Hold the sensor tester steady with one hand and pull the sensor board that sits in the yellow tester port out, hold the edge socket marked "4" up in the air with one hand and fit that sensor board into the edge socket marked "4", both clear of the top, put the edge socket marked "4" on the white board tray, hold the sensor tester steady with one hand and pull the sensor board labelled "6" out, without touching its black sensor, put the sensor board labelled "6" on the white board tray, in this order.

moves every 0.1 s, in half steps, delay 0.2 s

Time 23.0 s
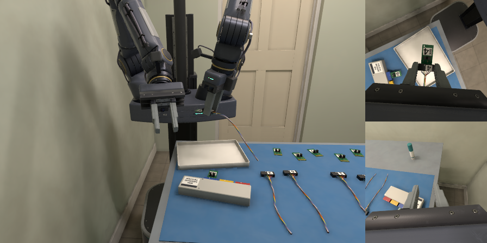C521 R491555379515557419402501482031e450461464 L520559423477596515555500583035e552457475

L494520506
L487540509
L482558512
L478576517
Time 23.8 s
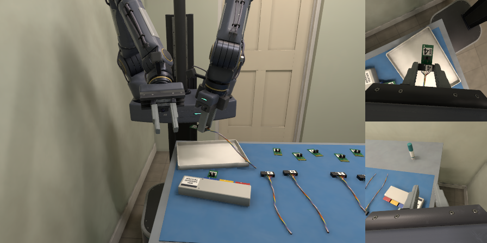C521 R491555378515557419402501482031e450461464 L515578426478596515555500583035e547464465

L489550509
L494534506
L498522504
L498512501
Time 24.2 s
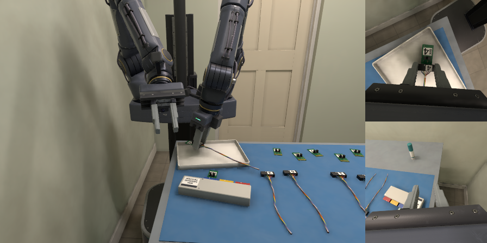C521 R491555378515557419402501482031e450461464 L511590428478596515555500583035e544469459

L498506501500500500512
hold
L499500503
hold
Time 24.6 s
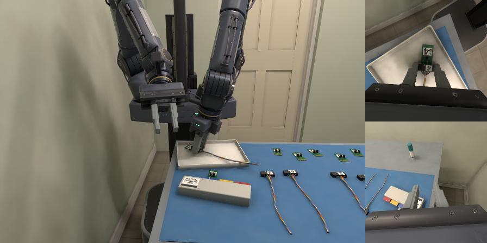C521 R491555378515557419402501482031e450461464 L511593428478596515555500584035e543470458

hold
hold
L501480502
L503460498
L509442482502500506500
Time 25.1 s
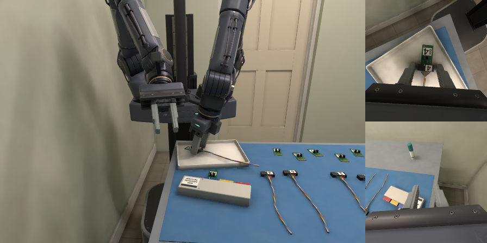C521 R491555378515557419402501482031e450461464 L511593428478596515555500584047e543470458

L518438459503500512500
L530448429505502518500
L537462408508500523500
L537476393511496527500
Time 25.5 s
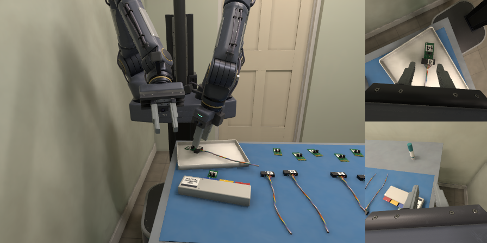C521 R491555379515557419402501482031e450461464 L514582423472595516555502583047e550468460

L529484389511492527519
R505504504500502500500 L519492388512488525500
R512512507500508500500 L507500389514482524500
R528530513502516499500 L494510398515476522500
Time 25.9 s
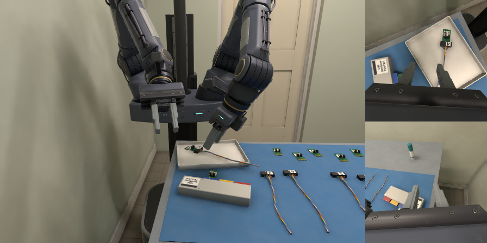C521 R491555378515557419402501483031e451461464 L520577401456587522552505585047e558482449

R545544520502522496500 L485516406512472518500
R562560531507528496500 L480520424512474514500
R569566538509534496500 L479518444509478511500
R576570545513536498500 L483514468506484506500
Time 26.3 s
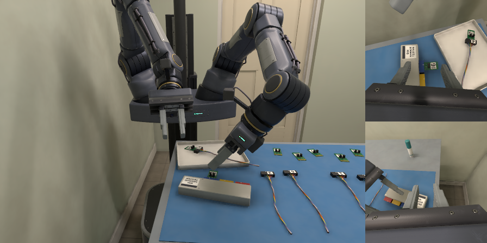C521 R498562381506558419400502494031e463465461 L520579380440577522537503593066e559503438

R576568548516532502500 L491506487
R571562551516528502500
R559550545516524502500
R542534534513516501500 L497500502
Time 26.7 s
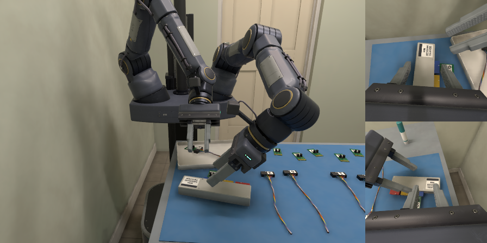C521 R513576390488565425402502518031e483475459 L517582374436574519529500596066e558510436

R524520522508508502500
R508508512504504499500 L497498502
hold
hold
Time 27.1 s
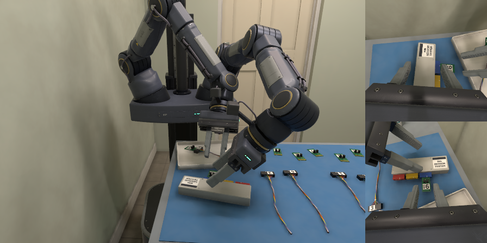C521 R521583396480571432404499528031e488480458 L517582374436574519529500596066e557510436

hold
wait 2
R497498499
R496498498
hold
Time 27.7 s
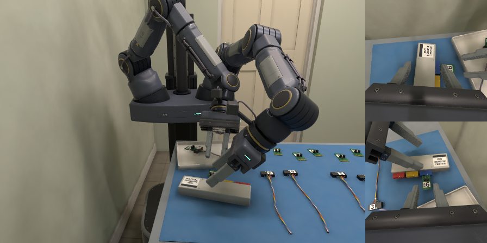C521 R521583396480571433404500528031e488480458 L517582374436574519528500596066e557510436

hold
hold
R498510501 L495510503
R496522498 L489524505
R493532490 L483532507
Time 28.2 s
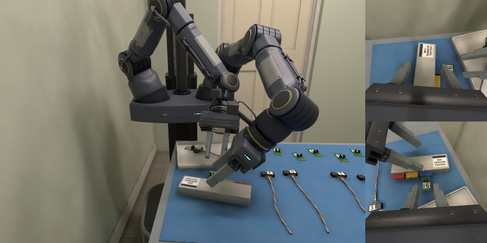C521 R521583395480571433404500528031e488481457 L517582374436574519528500596066e557510436

R493532483 L481528508
R493528483 L483518507
R494520484 L489510505
R493512490 L493502504
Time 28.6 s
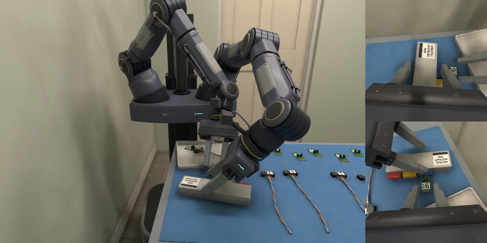C521 R520590392480571433404500528031e490486455 L514588375436574519528500596066e556513436

hold
hold
hold
R500498500498500501469 L499500503500500500460
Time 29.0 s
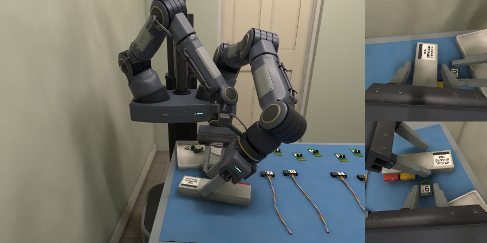C521 R519592391480571433404500528031e490487454 L513589375436574519529500596066e556513436

L499500503500500500460
L499498503500500500460
hold
hold
L498500504500500500460
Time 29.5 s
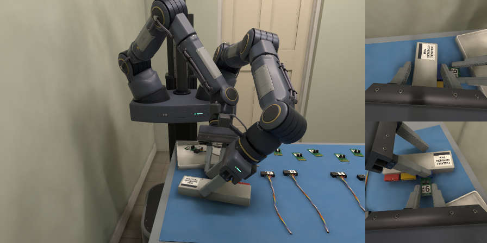C521 R519592391479571432404499528023e490487454 L513589375436574519528500596052e556513436

L498500504500500500490
L498500504500500500490
L498500504500500500490
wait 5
R499498506
R500498507
R501498512
R504498517
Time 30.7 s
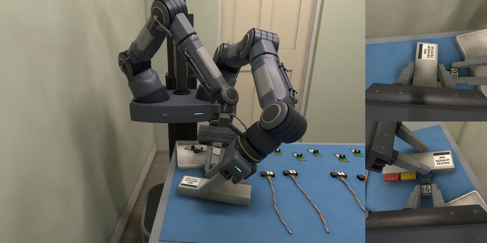C521 R519592391479570432404499528023e490487454 L513589375436574519529500596051e556513436

R505498521
R506498523502500499500
R505498521
R503498515
